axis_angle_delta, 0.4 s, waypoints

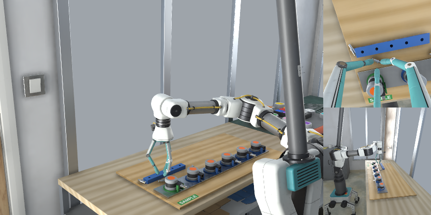R 612 63 60, 0 0 -100, -59 -80 0, 23, tips 0 -18 200, 15 9 200, -15 9 200. Base. Camera -499 914 742, 77 -58 -28, -60 -80 1

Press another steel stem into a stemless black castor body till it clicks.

position: 0.3 0.5 0.0; rotation: 0.00 0.00 1.00 12.0; thumb: 0.0 0.0 0.0; index: 0.0 0.0 0.0; middle: 0.0 0.0 0.0
base: 0.0 0.0 0.0
